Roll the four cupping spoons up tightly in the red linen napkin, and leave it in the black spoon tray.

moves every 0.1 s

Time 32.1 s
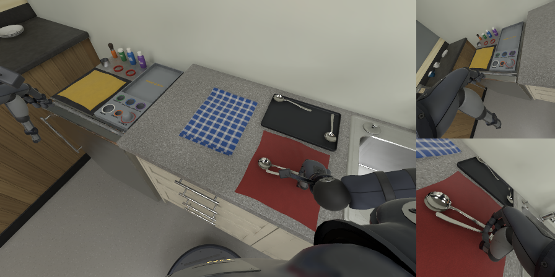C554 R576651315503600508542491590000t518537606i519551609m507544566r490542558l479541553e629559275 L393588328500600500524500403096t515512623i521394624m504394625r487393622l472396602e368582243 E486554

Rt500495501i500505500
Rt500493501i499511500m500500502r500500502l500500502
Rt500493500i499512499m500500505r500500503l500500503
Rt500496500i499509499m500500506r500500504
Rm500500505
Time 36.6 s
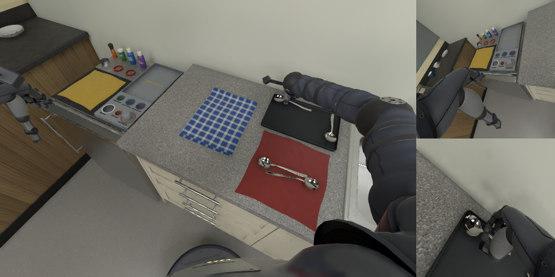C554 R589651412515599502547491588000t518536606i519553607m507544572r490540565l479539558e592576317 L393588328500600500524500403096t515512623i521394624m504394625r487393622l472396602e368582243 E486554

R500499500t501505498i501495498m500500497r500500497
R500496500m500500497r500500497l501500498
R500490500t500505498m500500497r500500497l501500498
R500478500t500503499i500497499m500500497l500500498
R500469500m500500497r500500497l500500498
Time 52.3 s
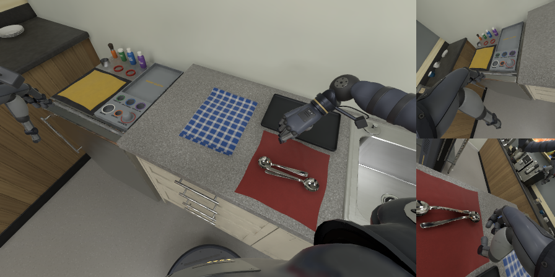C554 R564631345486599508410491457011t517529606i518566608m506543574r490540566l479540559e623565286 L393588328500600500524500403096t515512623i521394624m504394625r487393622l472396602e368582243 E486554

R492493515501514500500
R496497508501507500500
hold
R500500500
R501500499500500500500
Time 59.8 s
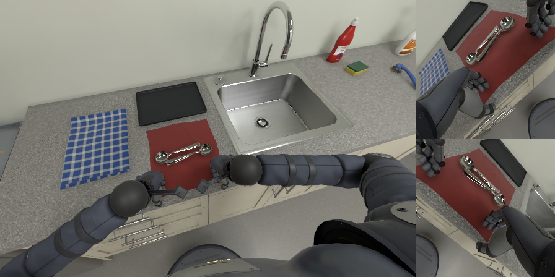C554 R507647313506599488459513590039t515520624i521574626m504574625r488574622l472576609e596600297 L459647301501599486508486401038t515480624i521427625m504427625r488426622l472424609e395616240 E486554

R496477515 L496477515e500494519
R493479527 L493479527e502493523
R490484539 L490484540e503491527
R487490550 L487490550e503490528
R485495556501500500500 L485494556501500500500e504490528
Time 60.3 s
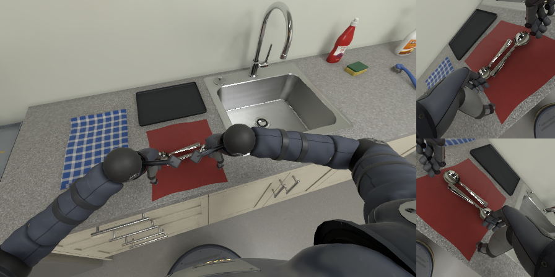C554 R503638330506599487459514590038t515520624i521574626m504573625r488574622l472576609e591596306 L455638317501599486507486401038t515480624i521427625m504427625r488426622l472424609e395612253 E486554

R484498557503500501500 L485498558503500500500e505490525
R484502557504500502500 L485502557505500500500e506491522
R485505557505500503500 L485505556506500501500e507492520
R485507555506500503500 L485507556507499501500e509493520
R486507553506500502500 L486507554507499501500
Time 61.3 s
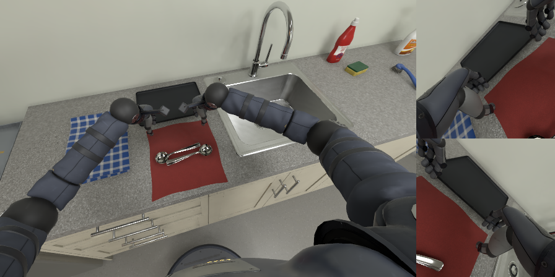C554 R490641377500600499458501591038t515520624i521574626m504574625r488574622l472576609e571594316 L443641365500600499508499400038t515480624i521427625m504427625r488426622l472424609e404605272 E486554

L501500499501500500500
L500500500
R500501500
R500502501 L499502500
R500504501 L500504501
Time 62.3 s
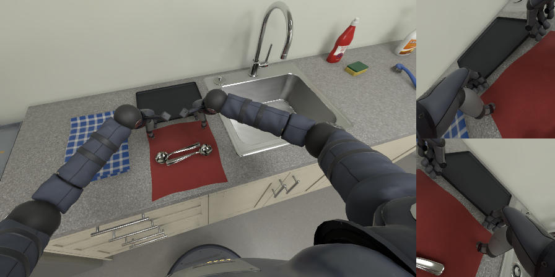C554 R489648378500600500458501591038t515520624i521574626m504574625r488574622l472576609e570595316 L442648365500600500508500400038t515480624i521427625m504427625r488426622l472424609e405606271 E486554

R500511500 L500510500
R500507500 L500507499
R501505499 L500504500
L500505500
Ri500500499
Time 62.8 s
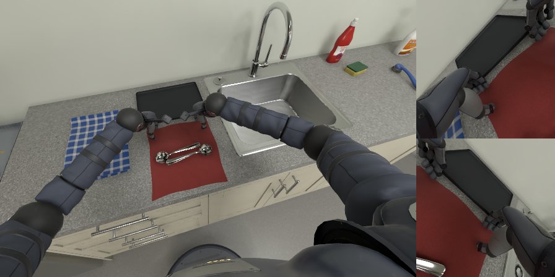C554 R489650378500600500458500591038t515521624i521574626m504573625r488574622l472576609e570597316 L443650366500600500508500400038t515480624i521427625m504427625r488426622l472424609e405607271 E486554

Rt500499500
hold
hold
R501505499t500504500i500497500m500496500r500495500l500495500 L500505499t500495500i500505500m500505500r500505500l500505500
R502505498 L500505497
R502505497m500496500r500495500l500495500 L499505496i500505500m500505500r500505500l500505500
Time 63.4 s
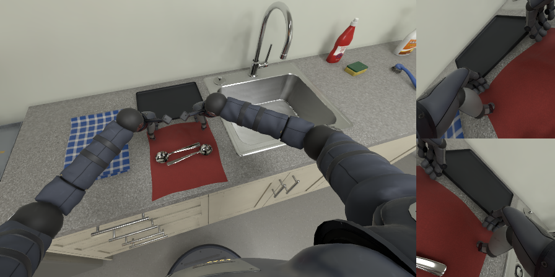C554 R489650378500600500458500591033t515523624i521571625m504570625r488571622l472572609e570597316 L443650366500600501508501400032t514478624i521430625m504431625r488430622l472427609e405607271 E486554

R502505497500501500500t500504500i500497500m500496500r500495500l500495500 L499505497t501495500i500505500m500505500r500505500l500505500
R502505498m500496500r500495500l500495500 L499505497t501496500i500505500m500505500r500505500l500505500
R502505498t501503501i500497501m500496501r500495500l500495500 L499505497t501496500i500505500m500505500r500505500l500505500
R503505498i500497501m500496501r500495500l500495500 L499505497t501496500i500505500m500505500r500505500l500505500
R503505497t501503500i500496500m500496500r500495500l500495500 L499505497t501496500i500505500m500505500r500505500l500505500
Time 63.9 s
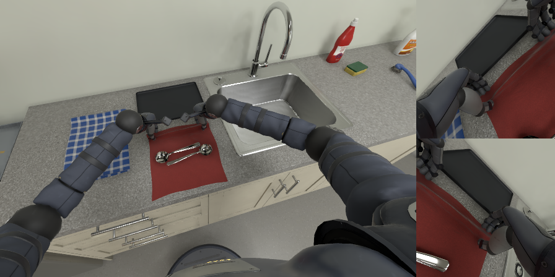C554 R490650376500600500459499591023t514529624i521568626m504565626r488563622l472565609e571597315 L443650364500600501508501400020t515472624i521436626m504438625r488437622l472435609e405608270 E486554

R503506497t501504500i500494500m500495500r500495500l501495500 L499505496t500496500i500506500m500505500r500505500l500505500
R503506497t501504500i500494500m500495500r500495500l501495500 L499505496t501496500i500506500m500505500r500505500l500505500
R503505497i500495500m500495500r500495500l500495500 L499505496t500496500i500507500m500505500r500505500l500505500
R503506497t501504500i500494500m500495500r500495500l500495500 L499505496t500496500i500507499m500505500r500505500l501505500
Rt500504500i500494500m500495500r500495500l500495500 Lt500495500i500508499m500505500r500505500l501506500
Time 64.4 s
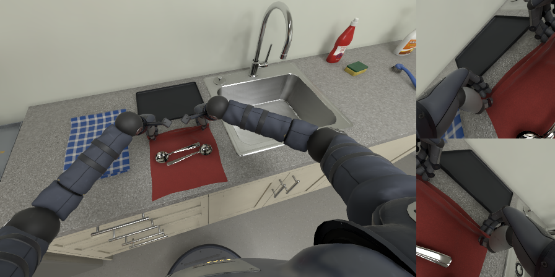C554 R490650375499600501458499591010t515534624i521561626m504558625r488556622l472557609e572597314 L443650363500600501508501400006t515466624i522444626m504446625r488445622l472443609e404609268 E486554

Rt500504500i500494500m500495500r500495500l500495500 L498505498t500495500i499507499m500505500r500505500l500506500
Rt500504500i499493500m500495500r500494500l500495500 Lt500495500i499506499m500505500r500506500l500505500
Rt500504500i499494500m500495500r500494500l500495500 Lt500494500i500506499m500505500r500505500l500505500
Rt500504500i500493499m500495500 Lt500494500i500504499
Rt500505500i500493498m500495500 Lt500493500
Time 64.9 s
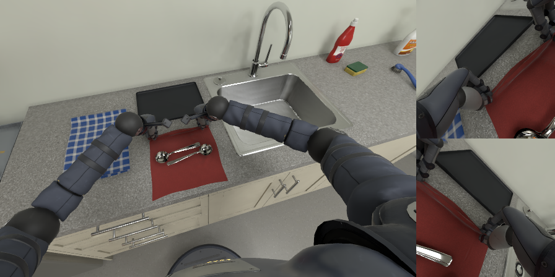C554 R490650375499600501459499591000t515539625i521552626m504550626r488547622l472549609e572597314 L443650362500600501508501400000t515462625i522451625m504453626r487453622l472451610e404609268 E486554

Rt500505500 Lt500491499
R502506500t501514495i499490496m500496498 L498505501t500490497i499503499m500502499
R502504500t503527488i498483493m500492495 L498503501t502478491i499511496m500506497
R503500499t504536481i497478490m501489494 L498499500t503465484i498518492m501509495
R503494496500500500500 L500493496501500500500t504462481i497520490m501510494
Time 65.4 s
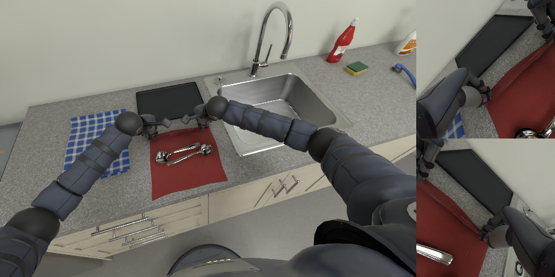C554 R491650374500600500459500591000t515540625i520551626m504549626r488547622l472549609e573597314 L443650362500600500508500400000t514456624i522451625m504455625r488453622l472451609e404608268 E486554

R502487493502500501500 L502487493502500500500m501508495
R502483489503500501500 L504483489504500501500
R502483487504500502500 L505482488504500501500t504466482e492498494
R501489492 L503489492
R500496497
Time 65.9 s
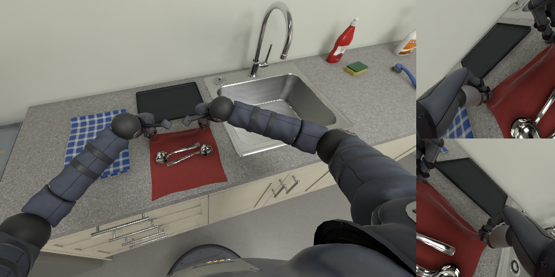C554 R492643370498600505459494591000t516539625i522551626m508549626r488547622l472549609e578597313 L445643357499600505508505400000t515454624i522450626m505453625r488453622l472451609e400608265 E486554

hold
hold
hold
hold
hold
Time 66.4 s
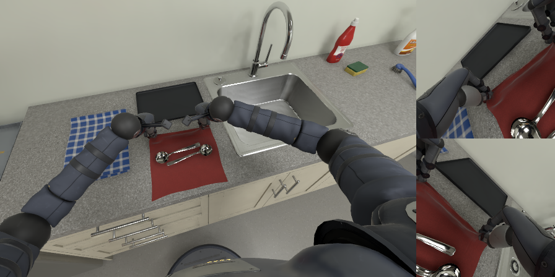C554 R492643369498600505459495591000t516539625i522551626m508549626r488547622l472549609e578597312 L445643357499600505508505400000t515454624i522450626m505453625r488453622l472451609e401608265 E486554

R500500500
L500500500
hold
hold
hold
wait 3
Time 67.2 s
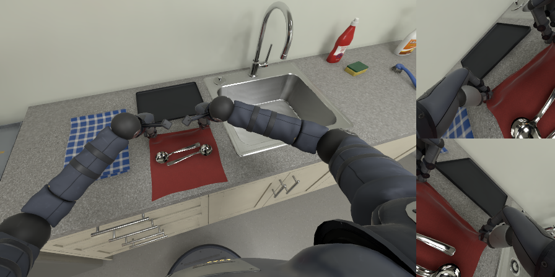C554 R492643369498600505459495591000t516539625i522551626m508549626r488547622l472549609e578597312 L445643357499600505508505400000t515454624i522450626m505453625r488453622l472451609e401608265 E486554

hold
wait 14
R501497495501500500500 L502497495502500500500
R503493490502500501500 L503493489503499500500
R505488482504501502500 L505487481505499500500
R507484474506502503500e518500491 L506483474507499501500
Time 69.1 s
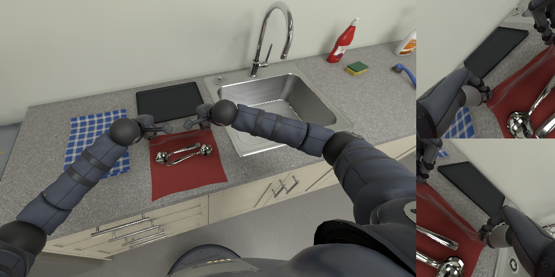C554 R493639364496599509460490591000t516539625i522551626m508549626r488547622l472549609e581597310 L446639352499599511509511401000t515454624i522450626m505453625r488453622l472451609e399609261 E486554

R508484468508502503500 L508483468508499501500
R509486465509501504500 L509487464509498501500
R509493463510501504500 L510493463510498501500
R510498464510502504500 L509498463511498501500
R509505465510502504500 L509505464511499502500e496510465
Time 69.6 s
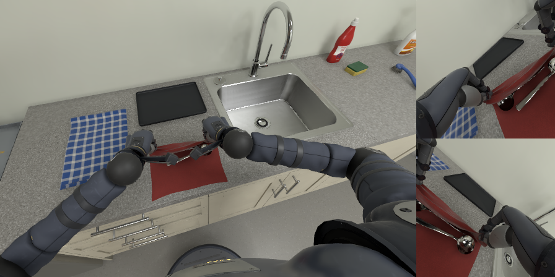C554 R498634346489596527464471589000t516539625i522550626m508549626r488547622l472549609e592600301 L451634333497596529512530405000t515454624i522450626m505453626r488453622l472451609e395615246 E486554

R509511467511502504500 L509510467511499502500e498509465
R507515472510501504500 L508515471510498501500e500508466
R506517477508501503500 L507518476509498501500
R504518483506501502500 L505519482507499501500
R503518487504501502500e503507487 L503518487505499501500
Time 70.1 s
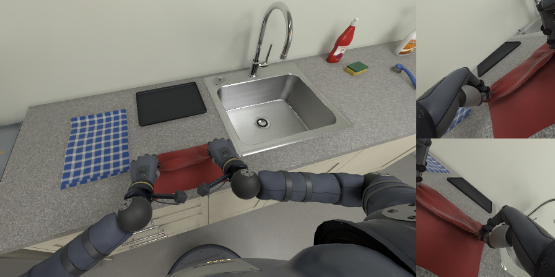C554 R501643334484590542468456584000t516539625i522550626m508549626r488547622l472549609e598607288 L454642321494589544513545412000t515454624i522450626m505453626r488453622l472451609e396619230 E486554

R502516491503500501500m497490494e502504492 L502516491
R501514495502500500500 L501515495501500500500
R501510497 L500511497501500500500
R500507498 L500507498
L500503499
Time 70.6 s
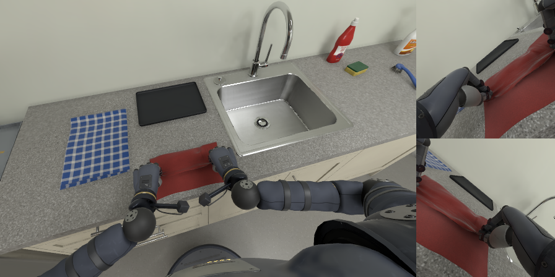C554 R501648331484588544469453583000t515540625i521550626m504549626r488547622l472549609e598608284 L455648318493588546513547413000t515454624i522450626m505453626r488453622l472451609e397620225 E486554

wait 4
R500500501
hold
hold
hold
R501498499t504530485i498484492m500495496r499504501l499504501 L500498500t504473487i497516493m499506496r499496501l499496501
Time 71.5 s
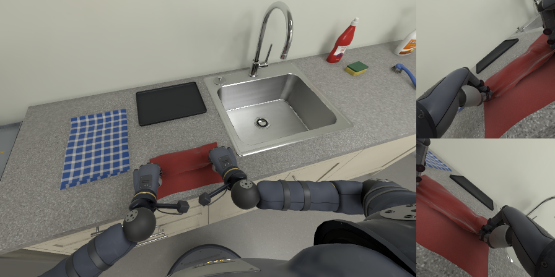C554 R501648332484589544469453583000t515540625i521550626m504549626r488547622l472549609e598609284 L455648318493588546513547413000t515454624i522450626m505453626r488453622l472451609e397620225 E486554

R501496498t501505497i500508502m499513501r498517502l496517503 L500497499t501499498i500495500m499487501r498482503l496483503
R501494497t500475500i500530501m500530502r498535502l498535501 L500495498t500531502i501471502m499462503r499465501l499468502
R501492497t501465501i500534500m501539501r500538499l502531499 L501493497t501541501i499463500m498460501r498461499l501465498
R501490495t500462501i499528499m501528499r501526498l503525496 L501491495t501534501m500472498r501475497l503478497
R501487492t500480499i500516498r502511498l503511497 L502488493t500521498i498484498m501488497r502488498l502490498
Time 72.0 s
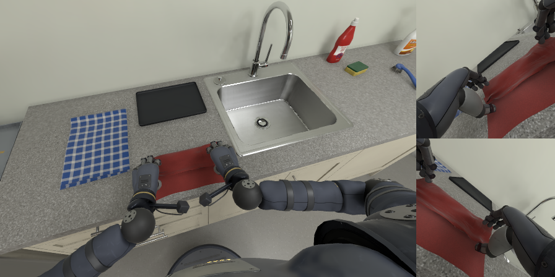C554 R502644330484589544469453583059t515511625i521584627m504586627r486586623l471585610e599608284 L455645317493588546513547413057t515487626i522416627m503414627r485413623l472416611e397620224 E486554

R503486489m500505499r501505499 L502487490l501493498
R504487485501500501500r501502499 L503486487l500493498
R507494477502501501500e507499490 L505492480501500500500m500499500e499499490
R509501469e508501485 L507499473502499500500l500498499e500499483
R510505466502501500500e508502481 L508504468502499501500e502500478
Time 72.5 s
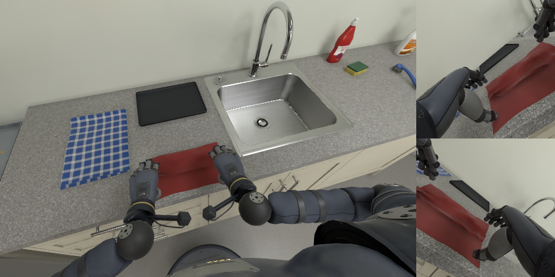C554 R505640320483588545470452582073t515503624i521591626m504591626r488591621l472590609e602608280 L457640308493588547514548413071t515496624i521410626m504410625r488409622l472409608e396619219 E486554

R510508467502501500500e508503480 L509506468502499501500e503500476
R507515477e505502485 L507511475
R504522490 L504517484
R501526498 L501523494500500500500
R499526500 L500526499
